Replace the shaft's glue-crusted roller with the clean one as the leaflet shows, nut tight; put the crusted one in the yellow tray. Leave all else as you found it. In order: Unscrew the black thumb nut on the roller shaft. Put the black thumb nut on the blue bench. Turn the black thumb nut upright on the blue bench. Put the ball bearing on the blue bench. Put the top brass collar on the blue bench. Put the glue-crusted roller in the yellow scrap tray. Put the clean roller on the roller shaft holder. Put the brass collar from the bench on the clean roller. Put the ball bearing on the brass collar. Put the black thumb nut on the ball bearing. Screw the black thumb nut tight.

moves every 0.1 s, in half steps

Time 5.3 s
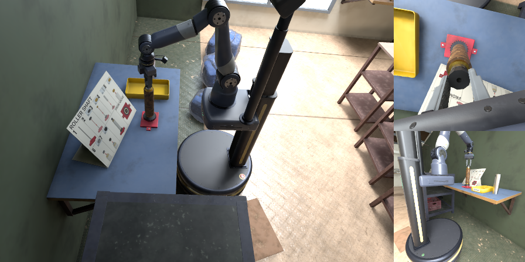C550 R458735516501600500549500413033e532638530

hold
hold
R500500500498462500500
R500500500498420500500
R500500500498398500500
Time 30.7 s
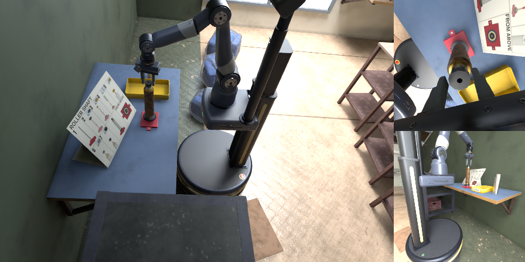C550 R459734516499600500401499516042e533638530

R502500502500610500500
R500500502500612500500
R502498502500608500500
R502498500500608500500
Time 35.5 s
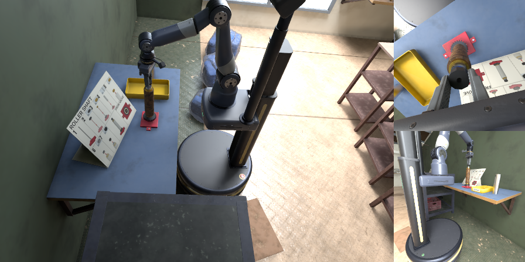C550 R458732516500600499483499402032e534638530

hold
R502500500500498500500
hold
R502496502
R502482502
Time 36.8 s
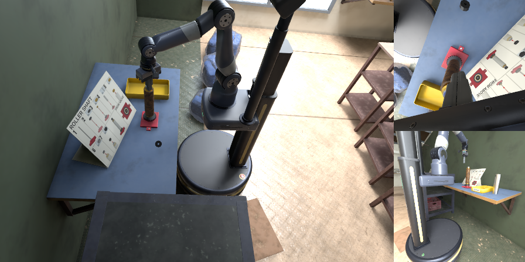C550 R462726497500600501429500430000e536638525

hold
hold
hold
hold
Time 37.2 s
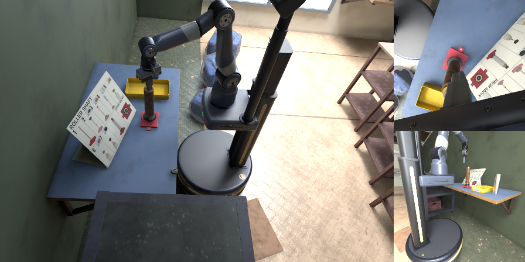C550 R462726497500600500428500431000e536638525

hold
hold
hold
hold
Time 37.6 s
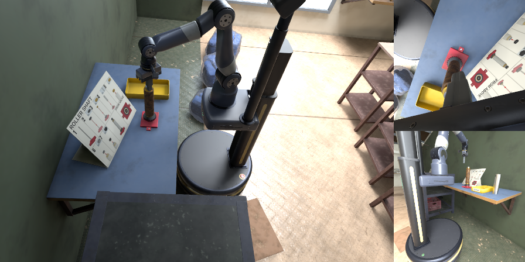C550 R462726497500600500428499431000e536638525

hold
hold
R515500491500480500510
R530502479500460500519
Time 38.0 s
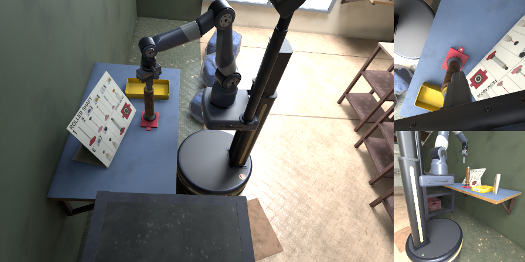C550 R463726496500600500432500426000e537637525

R552504461500464500500
R572508447500478500521
R582508438500484500500
R585508436500482500513
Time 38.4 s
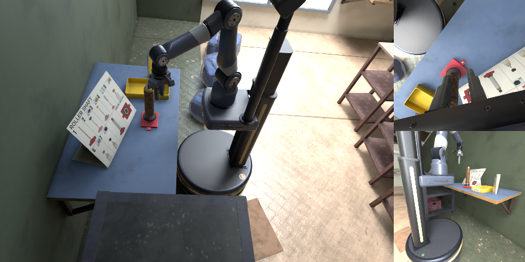C550 R477728485499600500449500414027e544636524

R585510436500482500500
R585510434498482498510
R583510436498480498500
R585510436500478500510
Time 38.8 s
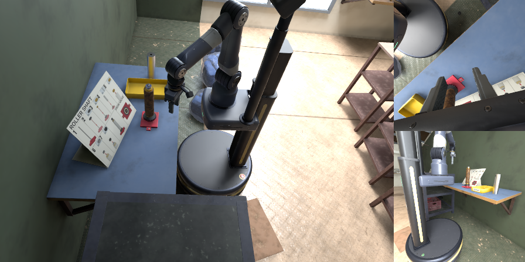C550 R496730470500600500463500407046e550635523

R587516434500478500500
R585522436498480500500
R580530440498482500500
R578538441500484502500
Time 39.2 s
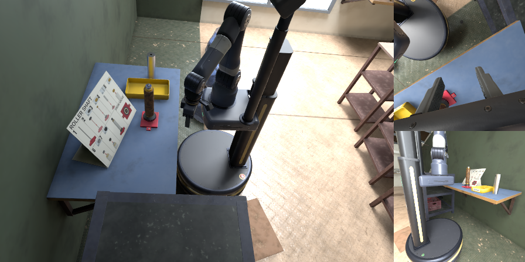C550 R514735456499600500478500403056e552635519

R576548443500486504500
R572556447500486504500
R563564452500490504500
R561576456499492506500
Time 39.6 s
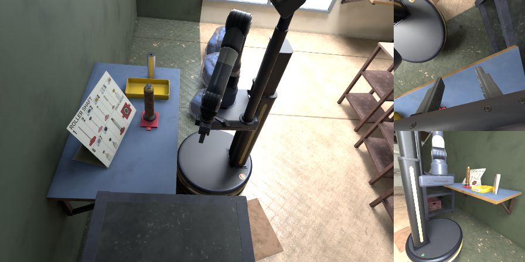C550 R530747443495600501488500401056e553638507

R554584463499494508500
R545588470499498508500
R537594475499500508500
R532598481501502508500
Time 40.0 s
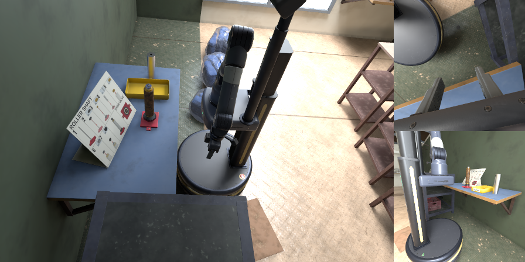C550 R540767436489599501490500400056e555645490

R528602485501502510500
R521602488499502512500
R517604492499504512500
R515604495501504512500
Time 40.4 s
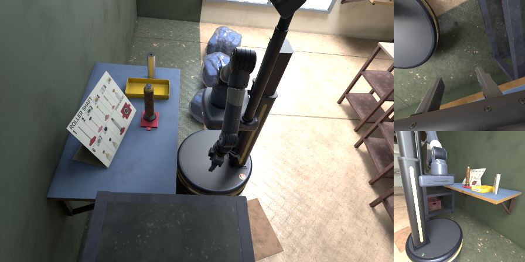C550 R546790433480598502488500401056e559658472

R513604495501504514500
R510602497500504516500
R508602499502504520500
R506602499502502522500
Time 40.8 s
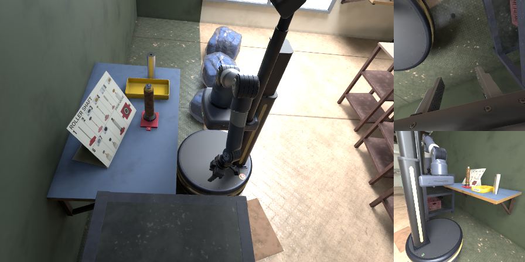C550 R548813432468595505485500401056e565678457

R504606500504502524500
R502602502503502528500
R500600502503500530500
R498602502505500533500
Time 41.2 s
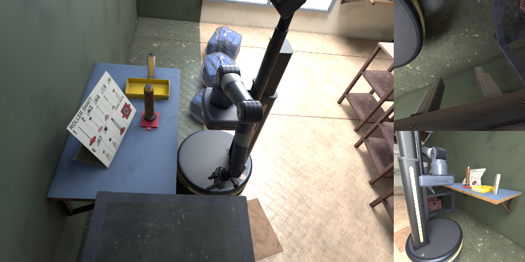C550 R549836431449586509484500401056e575704447

R498598502505500531500
R500592504503500528500
R500568504502500522500
R500542502501500514500
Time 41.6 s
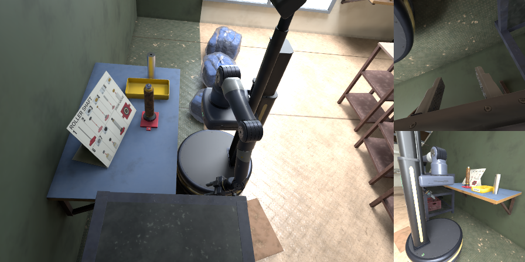C550 R548856432433573512483500401056e583731446

R500520500501498506500
hold
R500500502500500500500
hold
hold
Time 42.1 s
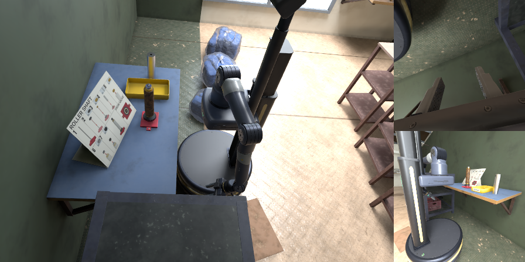C550 R549858432430571512483500401056e584736447

R498502500
R498508500e500510500
R500514502e500516500
R500520502e500522500
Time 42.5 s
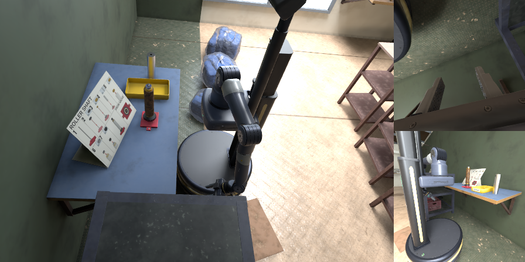C550 R548860432430571512483500401056e584738447

R500526500e500528500
R498534502e500536500
R500538500e500540500
R500544500e500546500
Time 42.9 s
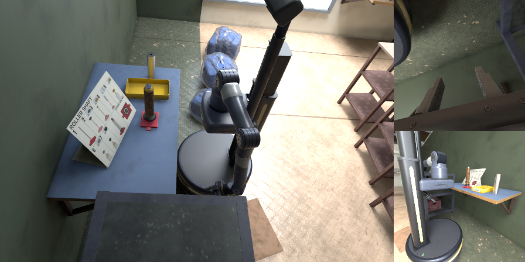C550 R548867432430571512483500401056e584745447

R500550502e500552502
R500542502e500544502
R500530500e500532500
R500532500e500534500
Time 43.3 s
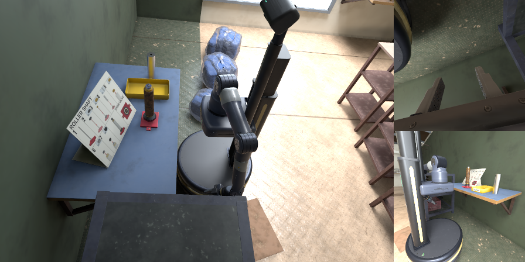C550 R549877432430571512483500401056e584755447

R498534500e500534500
R498534502e500536500
R500532502e500534500
R500530500e502532500
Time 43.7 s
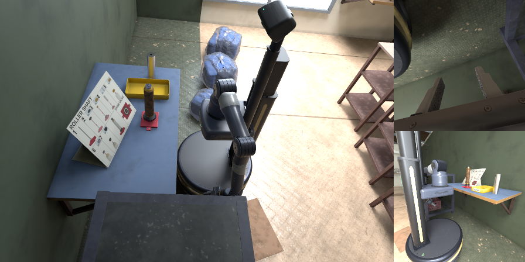C550 R548885432430571512483500401056e584762447

R500536500e500538500
R500538502e500540500
R500536502e500538500
R500536500e500538500
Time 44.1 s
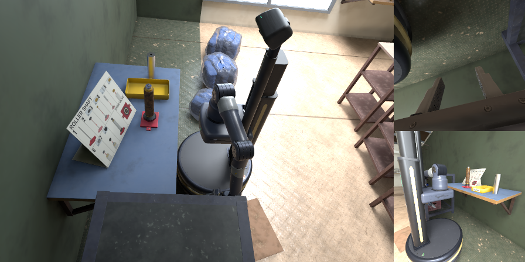C550 R548892432430571512483500401056e584770447

R500536500e500538500
R500536500e500538500
R500538500e500538500
R498542502e500542500
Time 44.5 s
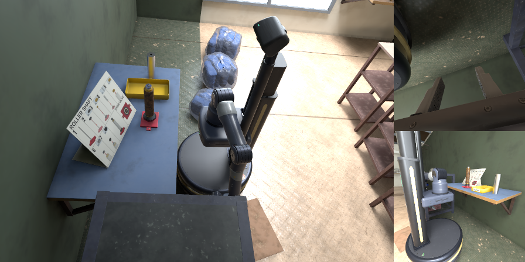C550 R549902432430571512483500401056e584779447

R498544502e500546500
R500542500e500544500
R500542500e500544500
R500544500e500546500
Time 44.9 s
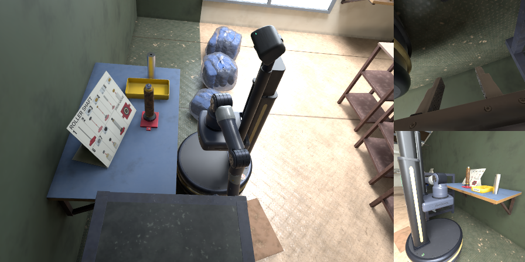C550 R548911432430571512483500401056e584789447

R500542500e500544500
R500540500e500542500
R500540502e500542500
R500538502e500540500
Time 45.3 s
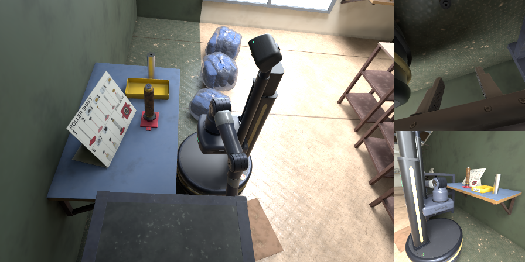C550 R548921432430571512483500401056e584798447

R500540500e500542500
R500542500e500544500
R500542500e500544500
R500542500e500542500
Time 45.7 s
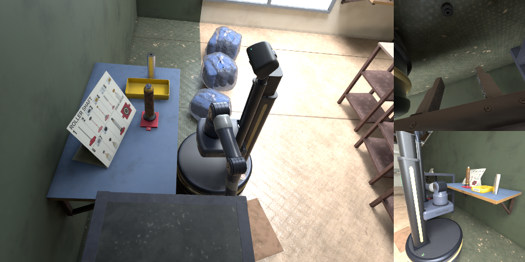C550 R548930432430571512483500401056e584807447

R500542500e500544500
R500540500e500542500
R500540500e500542500
R500542502e500542500
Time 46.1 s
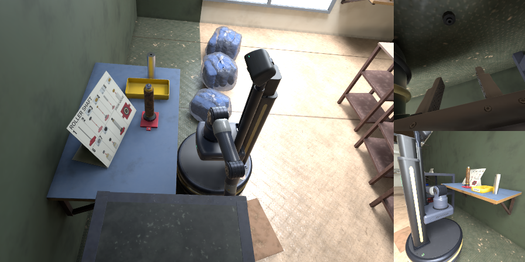C550 R548939432430571512483500401056e584817447

R500542502e500544500
R500542500e500544500
R500540500e500542500
R498540500e500542500
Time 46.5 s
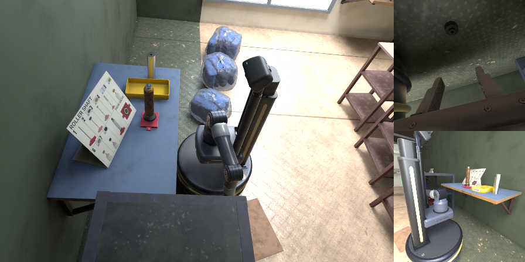C550 R548949432430571512483500401056e584826447

R498538500e500540500
R500534500e500536500
R500526500e502528498
R500520500e500522498
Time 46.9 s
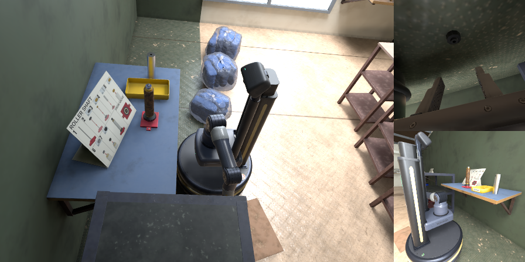C550 R548956432430571512483500401056e584834447

R500514500
hold
hold
R500502502
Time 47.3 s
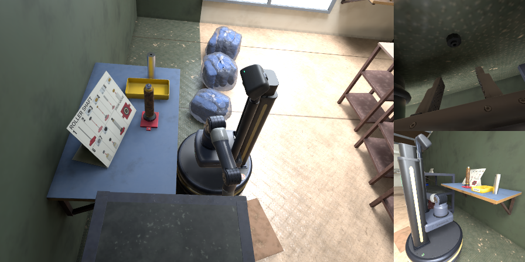C550 R548958432430571512483500401056e584835447

hold
hold
hold
R500506500e500506500
R500518500e500520500
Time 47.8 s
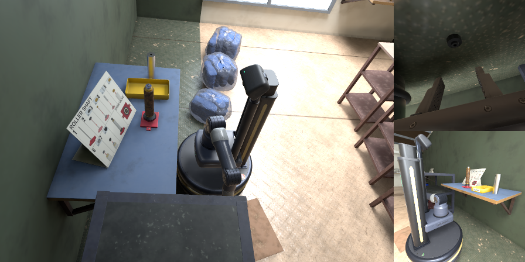C550 R548959432430571512483500401056e584836447

R500532500e500534500
R500544500e500546500
R500550502e500552500
R500546500e500548500
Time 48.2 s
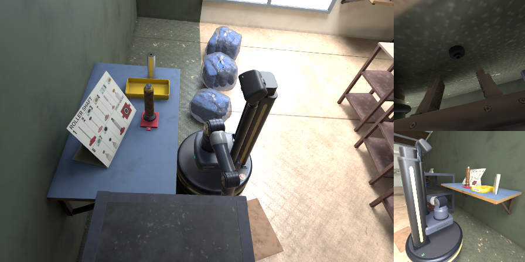C550 R548967432430571512483500401056e584845447

R500538500e500538500
R500520500e502520500
hold
hold
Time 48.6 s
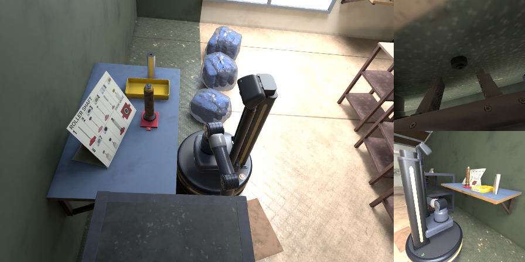C550 R548973432430571512483500401056e584850447

hold
hold
hold
R492508501
R482518500500500500496
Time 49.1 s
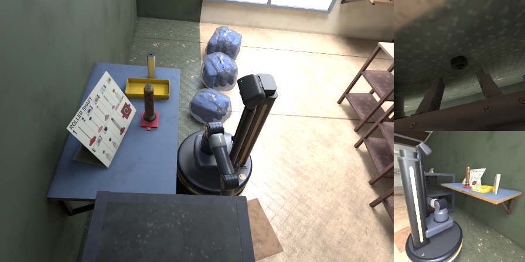C550 R548974432430571512483500401056e583851447

R474526501
R472528503
R475526506
R482520502
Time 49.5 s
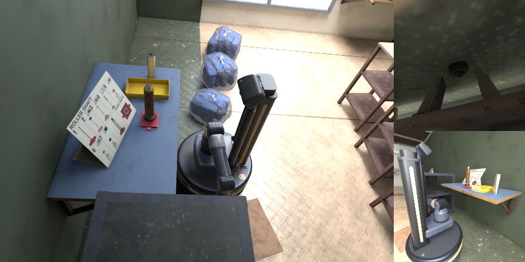C550 R542980433430571512483500401052e579857447

R486518503
R488514501498500500497
R494508499
hold
